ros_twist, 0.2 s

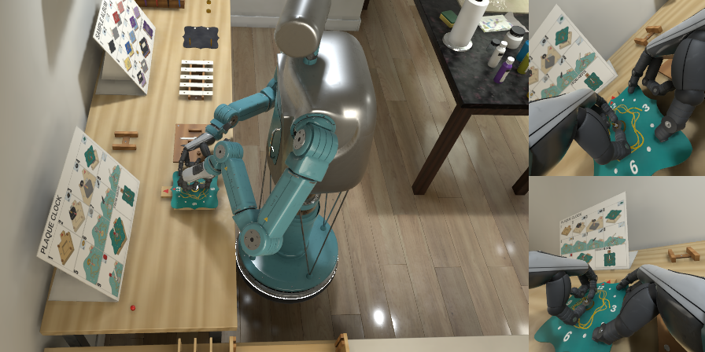R 394 65 36, 0 83 -55, 100 1 0, 51, tips 17 -1 124, 16 94 126, 5 35 76. L 390 128 26, -1 1 -100, -100 -9 1, 10, tips 17 -29 106, 18 -64 108, 6 -43 74. Base. Camera 313 1066 1333, -9 -60 -79, -100 4 8

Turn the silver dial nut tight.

right_twist: {linear: {x: 0.000, y: 0.000, z: 0.000}, angular: {x: 0.00, y: 0.00, z: 0.00}}
right_gripper: {position: 0.050}
right_thumb: {thumb_x: 0.000, thumb_y: 0.000, thumb_z: 0.000}
right_index: {index_x: 0.000, index_y: 0.000, index_z: 0.000}
right_middle: {middle_x: 0.000, middle_y: 0.000, middle_z: 0.000}
left_twist: {linear: {x: 0.004, y: 0.000, z: 0.001}, angular: {x: 0.00, y: -0.01, z: -0.46}}
left_gripper: {position: 0.004}
left_thumb: {thumb_x: 0.002, thumb_y: -0.007, thumb_z: 0.000}
left_index: {index_x: 0.001, index_y: 0.001, index_z: 0.001}
left_middle: {middle_x: 0.000, middle_y: 0.000, middle_z: 0.000}
cmd_vel: {linear: {x: 0.000, y: 0.000}, angular: {z: 0.00}}
